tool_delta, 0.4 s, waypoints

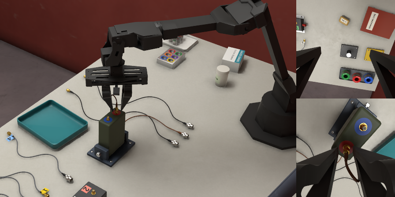R -32 778 991, 3 100 3, -99 3 -10, 19. L -300 615 437, 6 100 4, -48 7 -88, 66. Camera 1734, 4 60 80, 100 -6 0

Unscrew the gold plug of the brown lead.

R500500500500500516492 L500500500
